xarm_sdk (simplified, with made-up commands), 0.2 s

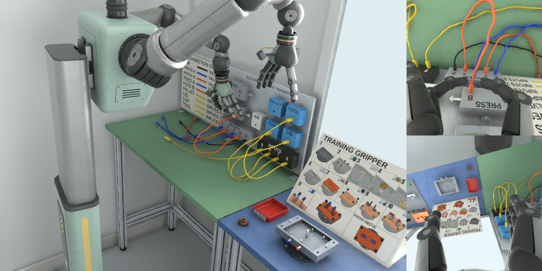R 478 -313 1336, 0 0 -100, 0 100 0, 126, tips 0 -75 145, 23 74 147, 0 74 147, -23 74 147. L 590 168 1071, 15 3 -99, -17 99 0, 21, tips 0 20 129, 23 -102 130, 0 -18 131, -23 -99 132. Base. Camera -312 -1207 1707, 46 78 -42, 88 -48 6
right.set_servo_cartesian([478.4, -313.1, 1336.4, 180.0, -0.1, 180.0])
right.set_gripper_position(850)
right.move_thumb(0.0, -75.3, 145.1)
right.move_index(23.0, 73.7, 146.7)
right.move_middle(0.0, 73.7, 146.7)
right.move_ring(-23.0, 73.7, 146.7)
left.set_servo_cartesian([590.2, 168.4, 1071.0, -180.0, 8.8, -170.1])
left.set_gripper_position(140)
left.move_thumb(0.0, 20.0, 128.8)
left.move_index(23.0, -102.2, 129.6)
left.move_middle(0.0, -18.4, 130.8)
left.move_ring(-23.0, -99.2, 132.2)
base.move(0.0, 0.0, 0.0)

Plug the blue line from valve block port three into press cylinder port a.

right.set_servo_cartesian([478.5, -312.9, 1336.5, 180.0, -0.1, 180.0])
right.move_index(23.0, 73.6, 146.8)
right.move_middle(0.0, 73.6, 146.8)
left.set_servo_cartesian([556.5, 192.3, 1071.3, -179.9, 8.3, -163.6])
left.set_gripper_position(138)
left.move_thumb(0.0, 19.9, 128.5)
left.move_index(23.0, -102.0, 129.9)
left.move_middle(0.0, -18.1, 130.1)
left.move_ring(-23.0, -102.2, 130.2)
